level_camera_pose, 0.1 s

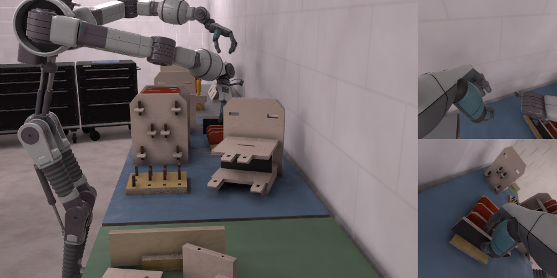R 60 471 2081, -21 98 -1, 6 0 -100, 20, tips 22 38 153, 34 78 155, 9 78 155. L 84 149 2380, 3 88 -47, -100 1 -5, 42, tips 21 -27 153, 34 -89 154, 9 -89 154. Base. Camera 565, 0 26 96, 100 1 0
R515618770479598499506500400020t500500500i500500500m500500500 L521537845503588453400501495042t500500500i500500500m500500500 B500500500

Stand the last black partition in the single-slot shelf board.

R515618770479598499506500400015t500503500i500496500m500496500 Lm500500501
